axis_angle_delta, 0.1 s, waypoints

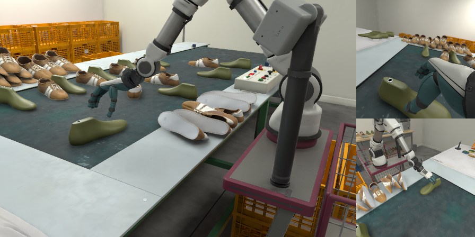R 903 121 96, 18 41 -90, 98 -8 16, 78, tips 15 1 124, 21 94 126, 4 94 125, -12 95 121. Camera 149 905 477, 45 -82 -36, -87 -49 4

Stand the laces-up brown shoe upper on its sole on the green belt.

position: -1.9 -2.7 3.6; rotation: -0.45 -0.30 0.84 7.8; gripper: 7.8; thumb: 0.0 -0.1 0.0; index: 0.0 0.1 0.0; middle: 0.0 0.0 0.0; ring: 0.0 0.1 0.0
